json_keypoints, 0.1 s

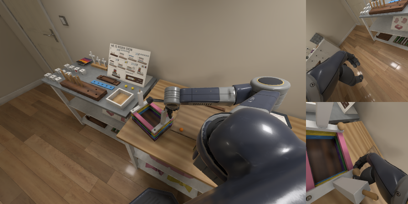R 380 -357 119, -19 1 -98, 72 -68 -14, 19, tips 12 31 123, 24 63 125, 7 68 124, -10 42 56, -22 42 51. L 386 410 250, 0 0 -100, -99 -17 0, 32, tips 15 -23 124, 23 -70 125, 7 -70 125, -10 -40 66, -22 -39 59. Base. Head -34 46. Camera 100 -45 651, 57 -39 -72, -56 -83 0
{"right": {"points": [401.8, -358.0, 236.7, 365.3, -343.7, 121.6, 393.8, -370.3, 116.0], "thumb": [11.7, 31.4, 123.4], "index": [23.7, 63.4, 124.8], "middle": [6.8, 68.2, 124.5], "ring": [-9.7, 42.1, 56.1], "little": [-22.0, 41.6, 51.1]}, "left": {"points": [386.3, 410.2, 370.4, 360.9, 405.8, 250.4, 411.8, 414.6, 250.4], "thumb": [15.1, -23.5, 124.5], "index": [23.3, -69.8, 125.0], "middle": [6.5, -70.4, 125.1], "ring": [-9.8, -40.2, 65.8], "little": [-21.7, -39.1, 59.2]}, "base": [0.0, 0.0, 0.000], "head": [-0.600, 0.804]}

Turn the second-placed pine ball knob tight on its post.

{"right": {"points": [400.1, -364.7, 237.2, 372.0, -347.8, 121.1, 384.2, -368.7, 117.7], "thumb": [20.8, 62.4, 109.9], "index": [20.9, 47.0, 118.8], "middle": [5.7, 51.7, 117.5], "ring": [-10.8, 42.8, 55.3], "little": [-21.8, 42.0, 50.6]}, "left": {"points": [385.8, 410.1, 370.7, 360.1, 405.6, 250.7, 411.5, 414.6, 250.7], "thumb": [15.2, -23.2, 124.3], "index": [23.3, -69.9, 125.0], "middle": [6.5, -70.7, 125.2], "ring": [-9.9, -40.1, 65.8], "little": [-21.0, -38.9, 58.4]}, "base": [-0.1, 0.0, 0.000]}
